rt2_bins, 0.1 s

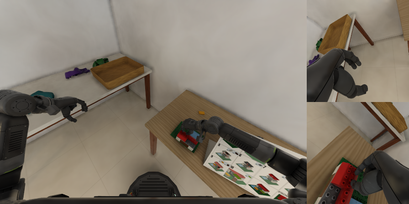R 391 -213 85, 1 -1 -100, 67 74 0, 6, tips 15 31 124, 16 60 125, 6 43 74, -10 40 66, -22 39 59. L 369 371 313, 1 -1 -100, -97 26 -1, 50, tips 15 -14 125, 24 -79 125, 6 -79 125, -10 -40 66, -22 -39 59. Base. Head 0 47. Camera 66 2 729, 68 0 -73, 0 -100 0

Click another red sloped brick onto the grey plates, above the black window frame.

0 128 128 127 128 128 128 234 128 128 128 127 129 128 128 128 128 128 128 128 128 128 128 128 128 128 128 128 128 123 128 128 128 128 128 128 128 128 128 128 128 128 128 128 128 128 128 128 128 128
